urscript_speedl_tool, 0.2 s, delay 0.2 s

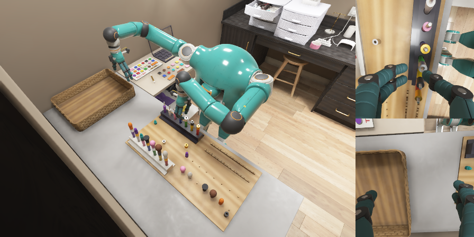R -348 690 942, 0 100 0, 74 0 -67, 126, tips 0 -75 146, 12 74 147, -12 74 147. L 14 787 694, 1 100 -4, 64 3 77, 24, tips 0 21 145, 12 -20 146, -12 -20 147. Base. Camera 955, -2 76 64, 100 2 0

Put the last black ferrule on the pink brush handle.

speedl(in_tool([0.000, 0.000, 0.000, 0.00, 0.00, 0.00]), a=5) # right
rq_move(0) # right
set_thumb([0.000, 0.000, 0.000]) # right
set_index([0.000, 0.000, 0.000]) # right
set_middle([0.000, 0.000, 0.000]) # right
speedl(in_tool([-0.209, -0.115, 0.046, 0.00, 0.00, 0.00]), a=5) # left
rq_move(206) # left
set_thumb([0.000, 0.000, 0.000]) # left
set_index([0.000, 0.000, 0.000]) # left
set_middle([0.000, 0.000, 0.000]) # left
set_base([0.000, 0.000, 0.00])
